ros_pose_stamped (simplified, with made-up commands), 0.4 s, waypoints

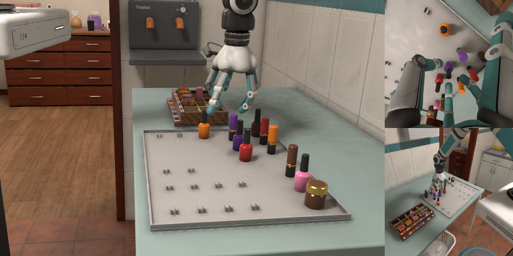R 591 146 116, -1 2 -100, 99 -12 -1, 49, tips 0 -33 147, 111 -36 131, 19 26 147, -19 26 146, -113 -36 129. Base. Camera 569 -847 394, -7 94 -33, 100 9 3
pose: {position: {x: 0.5915, y: 0.1460, z: 0.1161}, orientation: {x: -0.750, y: -0.661, z: -0.003, w: 0.009}}
gripper: {position: 0.0492}
thumb: {thumb_x: 0.0000, thumb_y: -0.0329, thumb_z: 0.1467}
index: {index_x: 0.1112, index_y: -0.0362, index_z: 0.1307}
middle: {middle_x: 0.0190, middle_y: 0.0262, middle_z: 0.1467}
ring: {ring_x: -0.0194, ring_y: 0.0260, ring_z: 0.1461}
little: {little_x: -0.1126, little_y: -0.0364, little_z: 0.1290}
base: {forward: 0.0000, left: 0.0000, turn_left: 0.000}

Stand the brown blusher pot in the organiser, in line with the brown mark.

pose: {position: {x: 0.6670, y: 0.0138, z: 0.1163}, orientation: {x: -0.668, y: -0.744, z: -0.001, w: 0.004}}
thumb: {thumb_x: 0.0000, thumb_y: -0.0337, thumb_z: 0.1468}
index: {index_x: 0.1133, index_y: -0.0368, index_z: 0.1286}
middle: {middle_x: 0.0196, middle_y: 0.0261, middle_z: 0.1467}
ring: {ring_x: -0.0197, ring_y: 0.0266, ring_z: 0.1462}
little: {little_x: -0.1118, little_y: -0.0365, little_z: 0.1296}
base: {forward: 0.0000, left: -0.0001, turn_left: 0.000}
